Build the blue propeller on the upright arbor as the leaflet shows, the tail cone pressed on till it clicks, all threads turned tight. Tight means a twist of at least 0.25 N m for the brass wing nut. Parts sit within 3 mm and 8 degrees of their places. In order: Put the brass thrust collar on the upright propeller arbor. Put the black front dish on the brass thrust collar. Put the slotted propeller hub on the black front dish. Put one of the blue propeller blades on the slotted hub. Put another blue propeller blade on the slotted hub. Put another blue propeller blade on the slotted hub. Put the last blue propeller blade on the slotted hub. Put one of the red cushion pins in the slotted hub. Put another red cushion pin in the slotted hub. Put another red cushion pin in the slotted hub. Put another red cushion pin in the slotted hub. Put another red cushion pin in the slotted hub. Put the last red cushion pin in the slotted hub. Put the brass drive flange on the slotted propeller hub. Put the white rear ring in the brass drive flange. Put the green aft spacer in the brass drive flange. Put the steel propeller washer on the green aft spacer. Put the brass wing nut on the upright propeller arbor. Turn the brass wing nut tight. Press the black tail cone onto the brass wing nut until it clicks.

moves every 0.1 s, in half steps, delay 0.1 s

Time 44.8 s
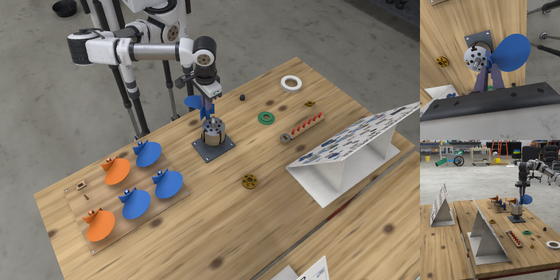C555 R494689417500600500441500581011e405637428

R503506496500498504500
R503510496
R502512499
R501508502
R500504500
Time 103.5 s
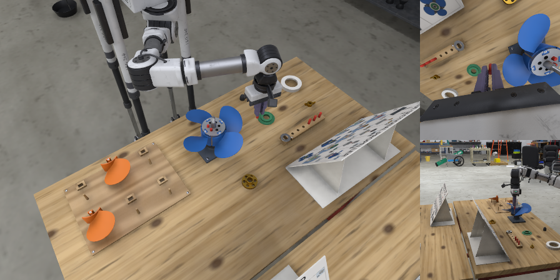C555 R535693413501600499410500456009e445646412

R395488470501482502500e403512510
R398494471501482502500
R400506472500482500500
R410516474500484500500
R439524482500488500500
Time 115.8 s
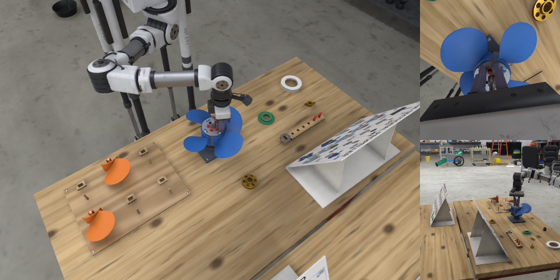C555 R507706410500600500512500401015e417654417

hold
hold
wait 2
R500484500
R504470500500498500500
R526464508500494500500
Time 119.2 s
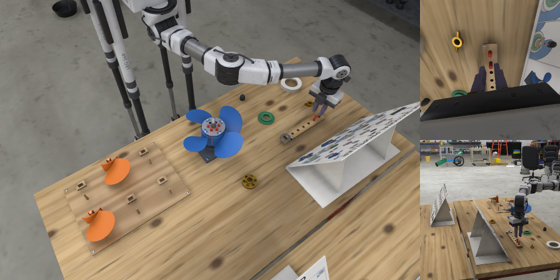C555 R605723440500600500571500430019e514663436

R499516498
R499528498
R500532500
R500522500
hold
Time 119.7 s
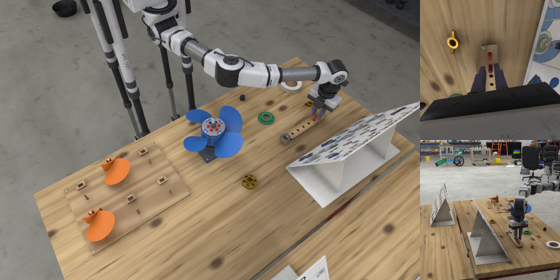C555 R605729440500600500571500430019e514666436

hold
R500500500500500500481
hold
hold
hold
hold
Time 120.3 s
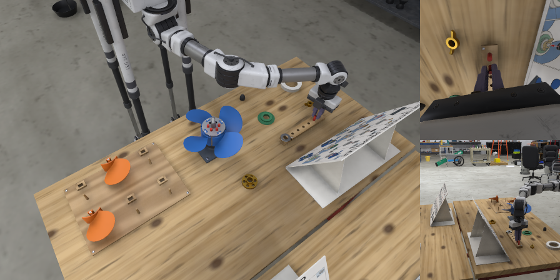C555 R605729440500600500571500430009e514666436

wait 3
R500484500
R500466500
R495448498
R485440496500498500500
R457438489500496500500
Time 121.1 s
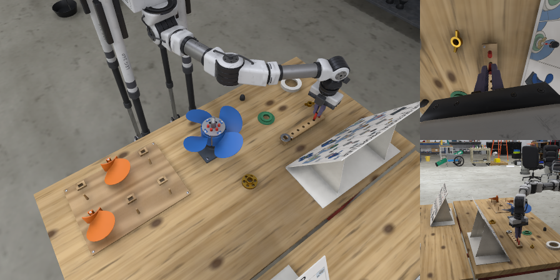C555 R604721439500600500571500430009e513661435

R428440483501492502500
R408446477501490502500
R400452476501490502500e407480442
R398460475501490502500
R397462473501488502500
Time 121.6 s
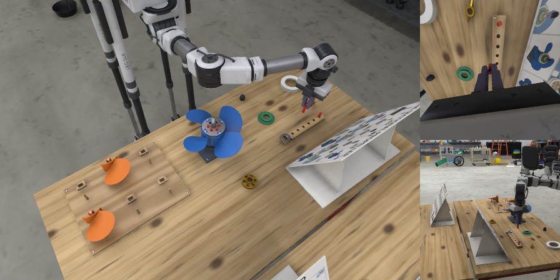C555 R583707434500600499577499436009e491654420

R395464474501488502500
R393466475501490502500
R393470475501490502500
R393472475503488501500
R392474473503488501500
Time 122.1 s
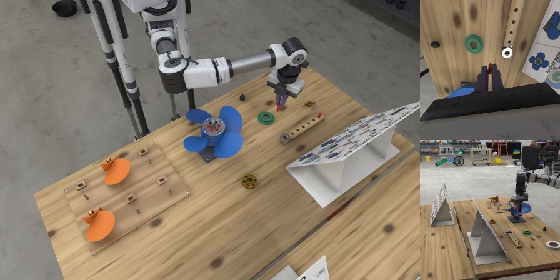C555 R555698428500600500583500444009e464650412

R392476473500488500500
R391480474500488500500
R390482472501488502500
R390486472501488502500e392492515
R391492474501488502500e388480526
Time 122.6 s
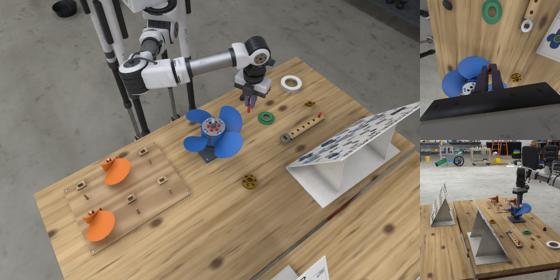C555 R527692421501600500588500453009e435649413

R393504475501490502500e395492530
R403516477500490500500
R434526482
R466528489
R488520497501498502500
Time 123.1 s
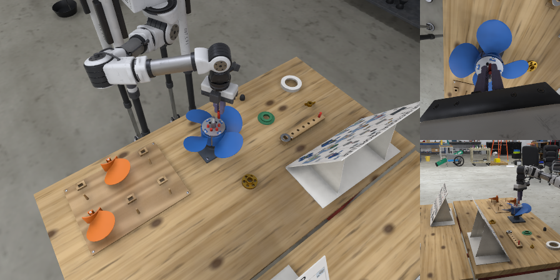C555 R503696415501600500592500460009e414651419

hold
hold
hold
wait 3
R500506500
R501512502
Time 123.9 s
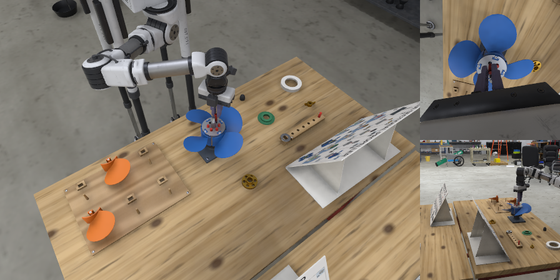C555 R503698415500600500592500461009e414652419

R501516502
R501518502
R500524500
R500530500
R500528500
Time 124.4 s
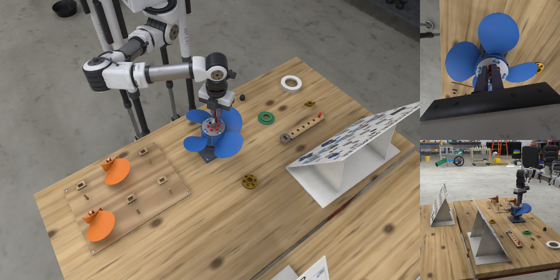C555 R503703415500600500592500461009e413655419

R500522500
R500512500
R500504500
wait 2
R500500500498500501510
R500500500498500501505
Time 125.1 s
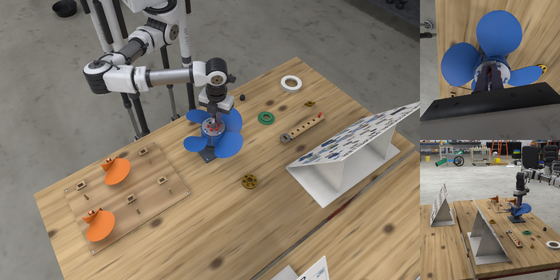C555 R503706415500600500592500461009e413656419

hold
hold
hold
hold
hold
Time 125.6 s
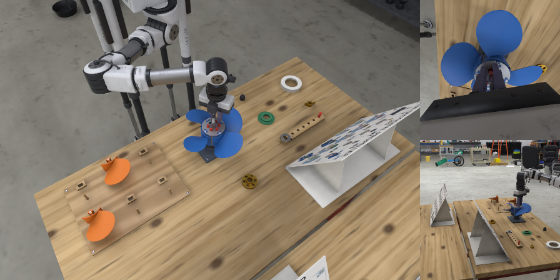C555 R503706415500600500592500461014e413656419

hold
R500484500
R504470500
R523464507500496500500
R549468515500492500500
R578478521500486500500
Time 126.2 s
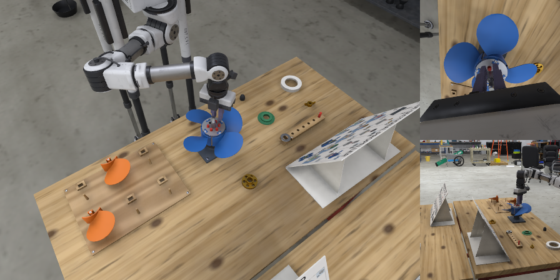C555 R506700416500600500593500463014e418652417

R596490526500482500505
R605502530500480500500
R607506529500482500500
R608510529500482500500
R607514529499480498500
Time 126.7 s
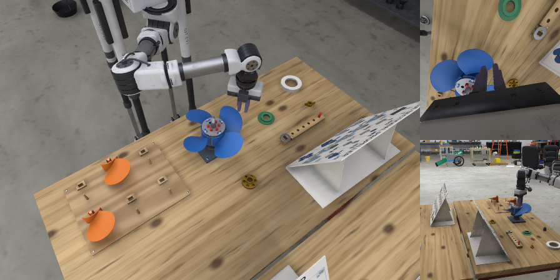C555 R535699424499600500598501480019e447650411

R607516529499480498500
R604518528500480500500
R606520528499482498500
R606522528499482498500
R604522528499480498500
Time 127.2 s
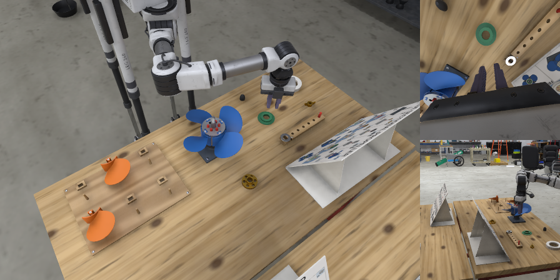C555 R561704431499600500600501496019e475652414

R604526528499480498500
R604528528499482498500
R603530527500482500500
R602532525499482498500
R600538526499482498500
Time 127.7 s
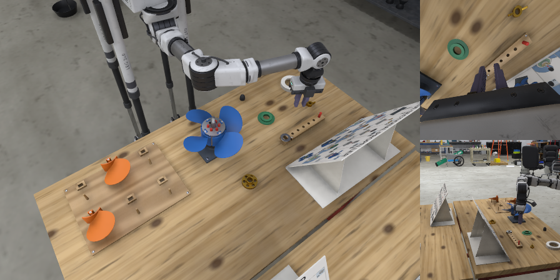C555 R588711438499600500599501513019e502657426

R593544525499482498500
R584548523499484498500
R558542515499488498500
R531534505
R513520499
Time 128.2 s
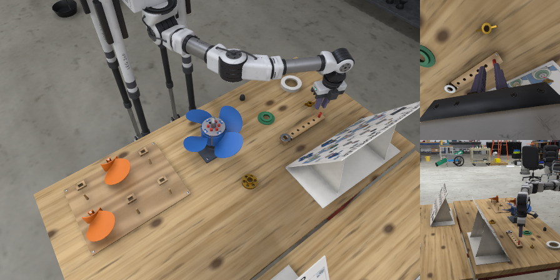C555 R609721444499600500596501526019e519663441

hold
hold
hold
hold
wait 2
R500508500
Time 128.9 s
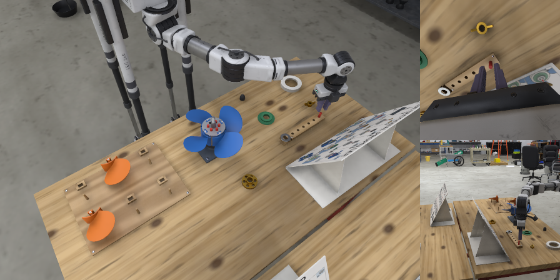C555 R609723444500600499596500526019e519664441

R500516500
R500528500
R501532502
R500522500
R500508500
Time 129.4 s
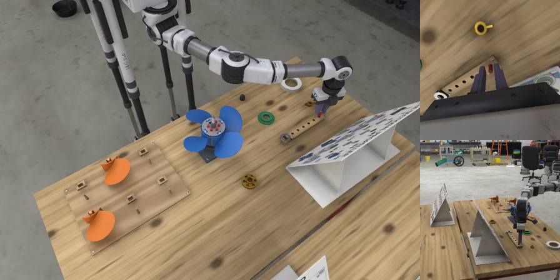C555 R610729444500600500596500526019e519667441

hold
R500500500500498500481
hold
hold
hold
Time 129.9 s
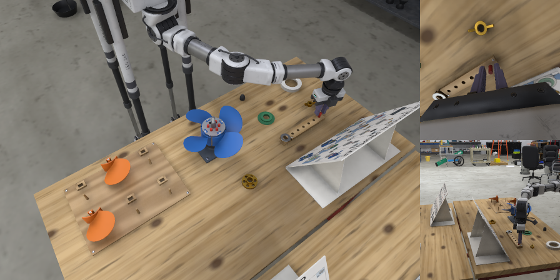C555 R610729444500600500596500527010e519667441

hold
hold
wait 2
R500484500
R498466501
R483442501
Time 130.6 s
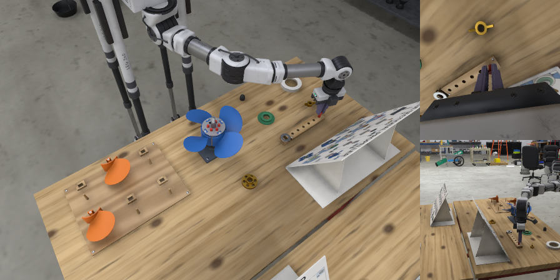C555 R609726444500600499596500527009e519665441

R463428502502498499500
R438426500502494499500
R419436501501492502500
R406446498501492502500
R400454494501492502500
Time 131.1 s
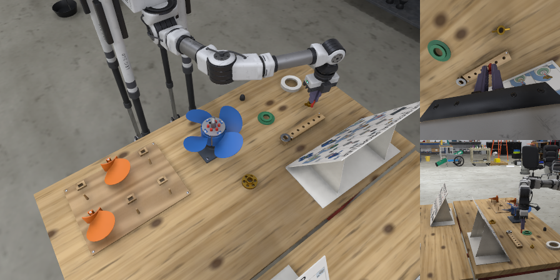C555 R593708444501600499595499532009e503655428

R396460491501490502500e411486447
R395464488501490502500e410486454
R393468484501490502500e408488459
R394472481501490502500e404486465
R395474479501490502500e402490471
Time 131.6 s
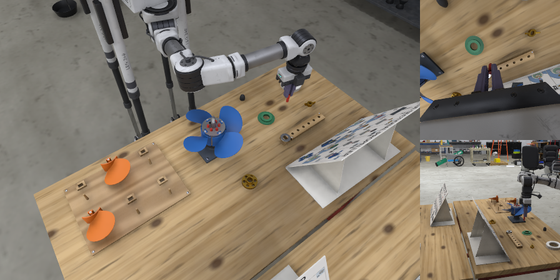C555 R562699440501600499591500541009e478651416

R394476477501490502500
R392478473503490501500
R393482471503490501500
R395484465501490502500
R396486463501490502500e387486504
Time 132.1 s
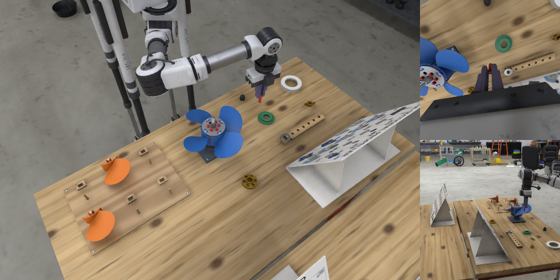C555 R537694433501600500588499548009e450651411

R395490461501490502500e385476514
R396492458501490502500e388488520
R399496455500490500500
R402500451500490500500e395500531
R406508451499490503500e405486538
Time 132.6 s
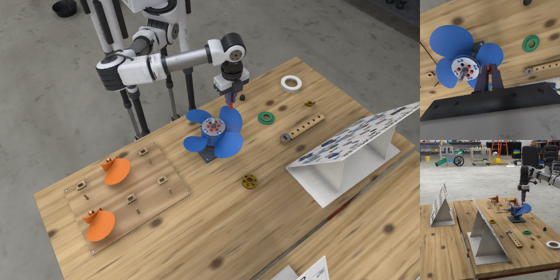C555 R510692422501600500583499556009e421649417

R416516453499492503500e417502535
R441524464500494500500e440520524
R467524478500496500500
R487516491
hold
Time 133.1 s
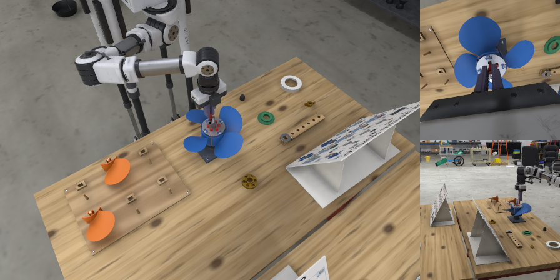C555 R496697414500600500580500560009e407651422

hold
hold
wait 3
R500506500
R501514502
R501518502
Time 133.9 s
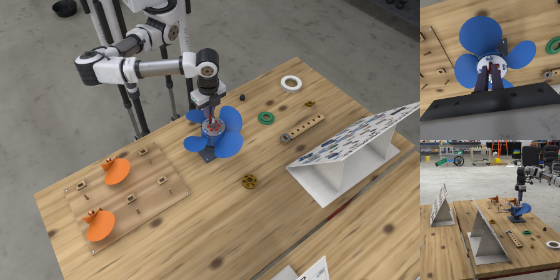C555 R497698414500600500580500560009e407652422

R500518500
R500524500
R500530500
R500528500
R500520500
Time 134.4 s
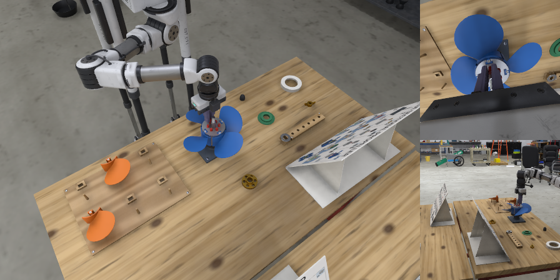C555 R497705414500600500580500560009e407655422

R500512500
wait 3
R500500500500500500510
R500500500500500500505
hold
hold
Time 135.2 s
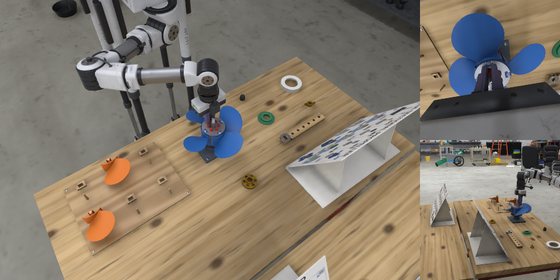C555 R497706414500600500580500560009e407656422

hold
hold
hold
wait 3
R500484500
R500464500
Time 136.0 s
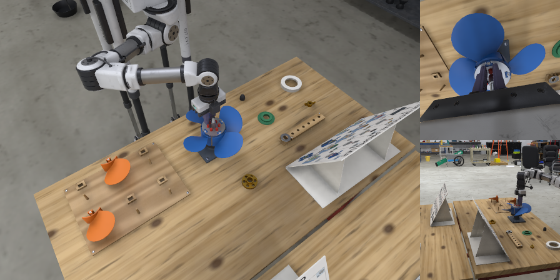C555 R497705414500600500580500560014e407655422

R500436500
R500416500
R503420496500502500500
R508438489500504500500
R527460468501512502500
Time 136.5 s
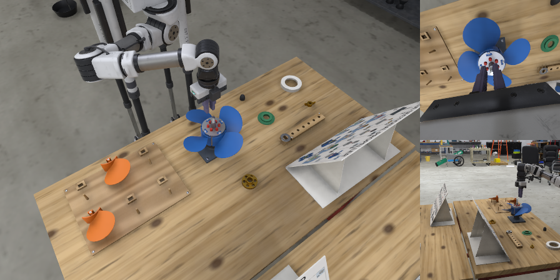C555 R497687413500600500581500559014e409646423

R548478442501520502528
R562496425500526500500
R567508418500528500500
R566520416499528498500
R567530418499528498500
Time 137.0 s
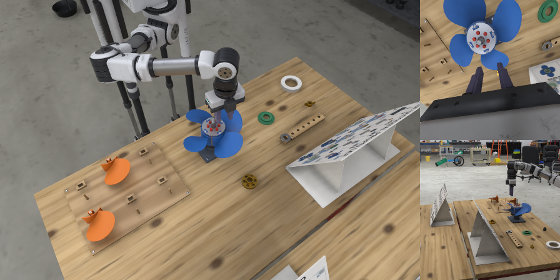C555 R514687393500600501593500537042e427644416

R564544419498528501500
R560556425498526501500
R554570432497524499500
R548582438497522499500
R540592448497518499500
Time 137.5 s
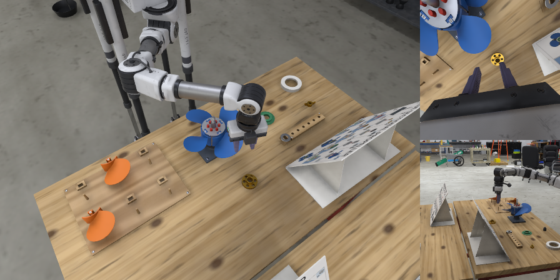C555 R528701376500600501598500518042e446651411

R532600461499514498500
R522602472499510498500
R514600482498506501500
R506578490
R503552496
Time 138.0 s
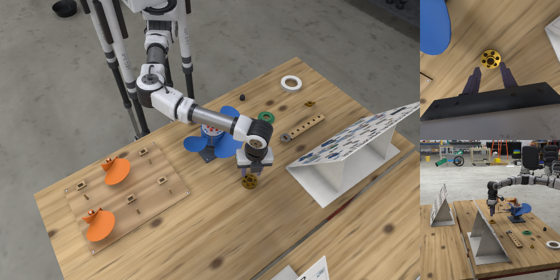C555 R534726369499600501600501510042e453663410

R499524498499500498500
hold
hold
hold
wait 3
R501508502
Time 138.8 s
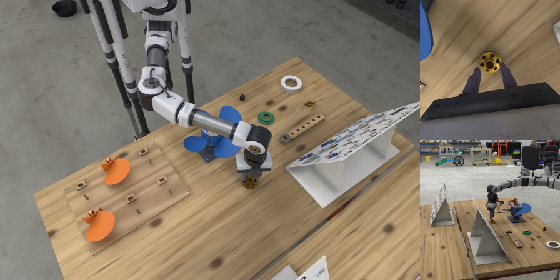C555 R533729369500600500600500510042e453665410

R501516502
R501526502
R500530500
R500522500
hold
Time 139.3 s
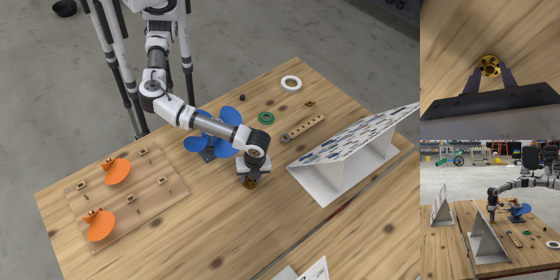C555 R534734369500600500600500510042e453668410

hold
R500500500500500500460
R500500500500500500460
R500500500500500500460
hold
R500500500500500500473
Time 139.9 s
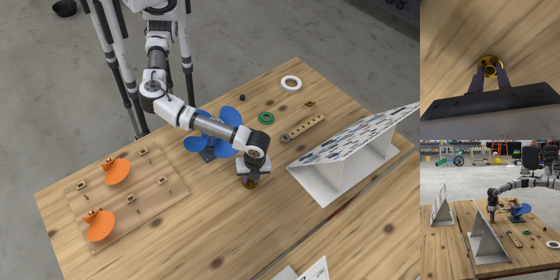C555 R534734369500600500600500510026e453668410

hold
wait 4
R500486500
R500466500
R498436501
R495412504
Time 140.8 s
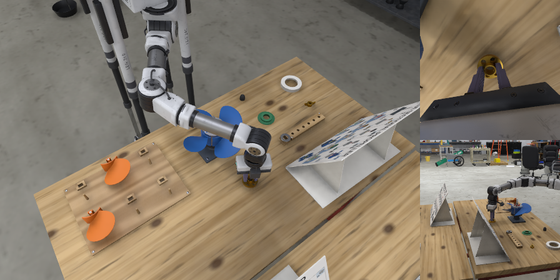C555 R533725369500600500600500510026e452664410

R490400511
R485398520
R477402531
R468406539
R459416548
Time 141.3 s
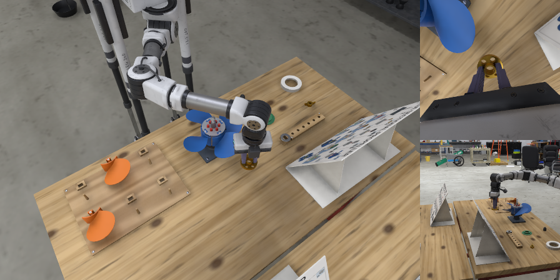C555 R528702376500600500600500510026e445651411

R452426558
R447438567501498502500
R441450572
R436464576
R434476580502500499500
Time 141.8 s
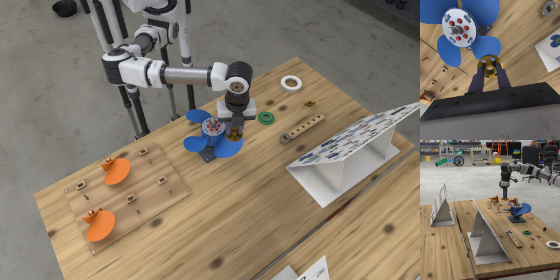C555 R514687393500600499599501510026e428642416

R435490579502498499500
R441502572
R457512554
R475516532
R489512514
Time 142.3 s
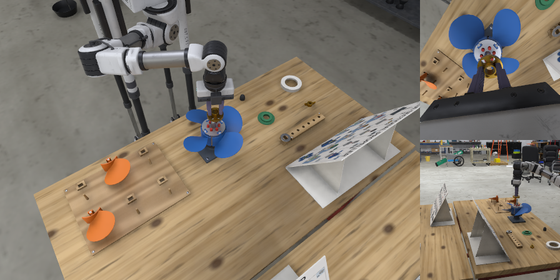C555 R501687409500600500599500511026e412642422

hold
hold
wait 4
R500504500
R500510500500498500500
R500518500
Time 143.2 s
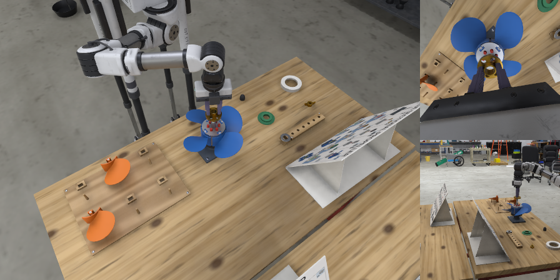C555 R500689409500600500599500511026e412643422

R500524500
R500532500
R498538501
R498532501
R500524500
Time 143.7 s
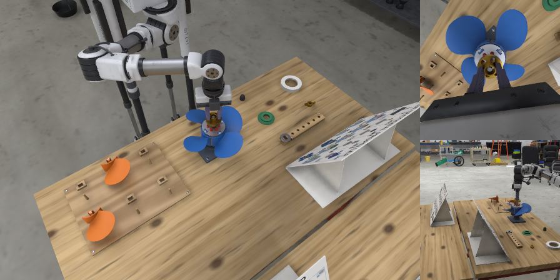C555 R500698410500600500599500512026e411647421

R500520500
R500524500
R499522498
R500518500
hold
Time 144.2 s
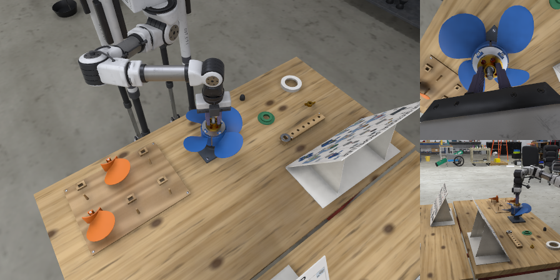C555 R500703410500600500599500512026e411650421

hold
hold
R500500500500500500510
hold
hold
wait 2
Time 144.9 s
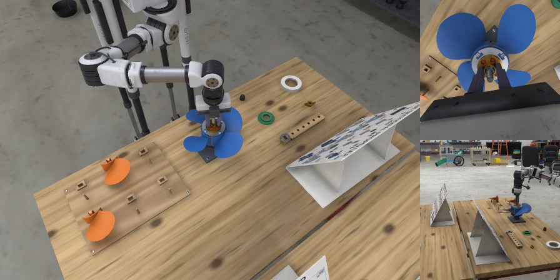C555 R500704410500600500599500512036e411650421

hold
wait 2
R500484500
R500464500
R500442500
R504430503
